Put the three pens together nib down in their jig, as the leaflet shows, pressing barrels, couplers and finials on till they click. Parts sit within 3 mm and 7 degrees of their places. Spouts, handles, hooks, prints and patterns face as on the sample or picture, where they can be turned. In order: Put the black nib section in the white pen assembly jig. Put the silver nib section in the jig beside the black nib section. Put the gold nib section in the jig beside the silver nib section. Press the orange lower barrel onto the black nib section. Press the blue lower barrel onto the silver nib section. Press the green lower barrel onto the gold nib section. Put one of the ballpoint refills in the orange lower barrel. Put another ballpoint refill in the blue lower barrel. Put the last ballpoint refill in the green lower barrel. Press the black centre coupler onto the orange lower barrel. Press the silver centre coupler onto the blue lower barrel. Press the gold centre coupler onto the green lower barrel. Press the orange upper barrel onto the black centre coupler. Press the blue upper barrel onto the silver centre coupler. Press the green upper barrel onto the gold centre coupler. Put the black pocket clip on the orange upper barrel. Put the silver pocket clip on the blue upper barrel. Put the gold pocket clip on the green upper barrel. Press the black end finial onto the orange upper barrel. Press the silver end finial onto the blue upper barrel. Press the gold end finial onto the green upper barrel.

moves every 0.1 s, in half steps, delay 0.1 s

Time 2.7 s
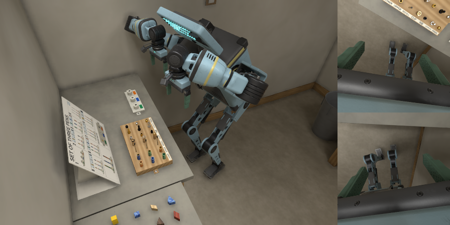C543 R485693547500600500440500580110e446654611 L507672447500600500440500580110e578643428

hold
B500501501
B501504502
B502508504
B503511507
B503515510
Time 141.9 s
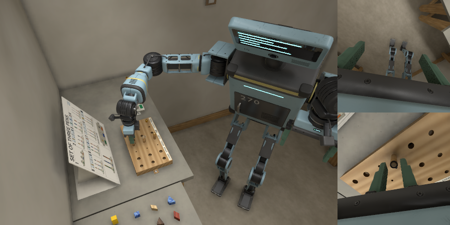C543 R451733446500600500501500600027e479666516 L599651359500600500415500553110e668631364

R500502500
R500500500500500500485
hold
hold
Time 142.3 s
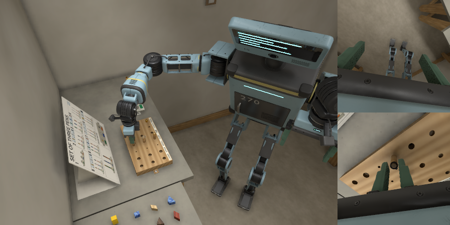C543 R451733446500600500500500600015e479667515 L599651359500600500415500553110e668631364

hold
R500498500
R500486500
R500472500
R500460500
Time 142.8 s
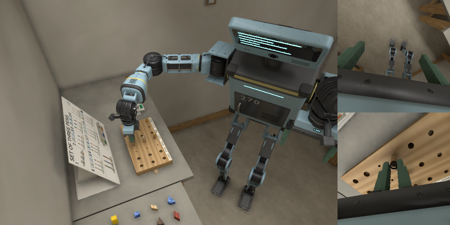C543 R451731446500600500501500600015e479666516 L599651359500600500415500553110e668631364

R500452506
R495450528
R491454554
R485464579
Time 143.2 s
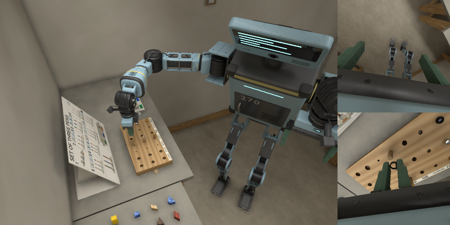C543 R450721450500600500500500600015e479664519 L599651359500600500415500553110e668631364

R484472596
R482478601
R482480601
R484482602
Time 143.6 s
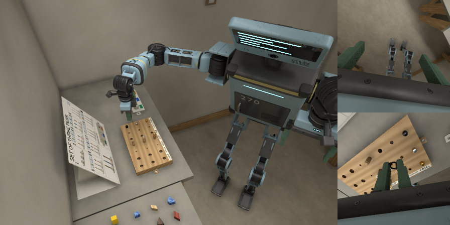C543 R447715470500600499501501600015e483663535 L599651359500600500415500553110e668631364

R484482602
R481482603
R482482601502500501500
R484482602e534512551 Le498500499
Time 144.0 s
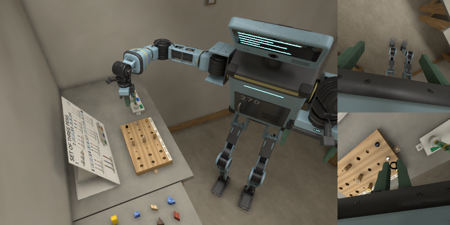C543 R443711493500600499500501600015e490664550 L599651359500600500415500553110e668631364

R484482602e533516547
R481482603
R481484603
R482482601
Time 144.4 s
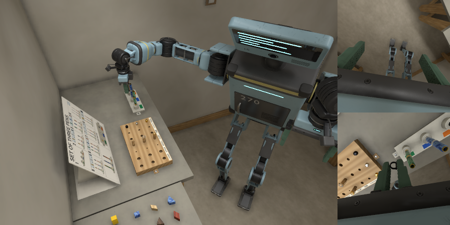C543 R440707516500600500500500600015e498667561 L599651359500600500415500553110e668631364

R484482602
R484484602
R482484601e519480519
R482486599e521466519
